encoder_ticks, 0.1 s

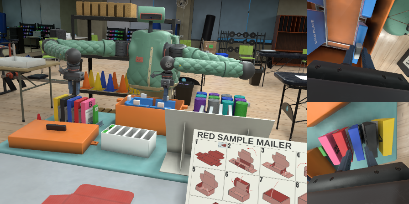R joints 93 43 -92 101 92 -89 57, 795 -178 193, 0 0 -100, 2 -100 0, 36. L joints 76 69 -76 134 86 -94 -18, 549 304 167, 0 1 -100, -99 -13 0, 23. Torso joints 579. Camera 2077 763 586, -91 -32 -27, -34 94 5
3106,2538,996,3201,3090,1039,2696,36,2909,2835,1186,3578,3029,975,1842,23,579

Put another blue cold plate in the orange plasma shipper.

3106,2538,996,3201,3090,1039,2696,36,2909,2835,1186,3578,3028,975,1843,24,579
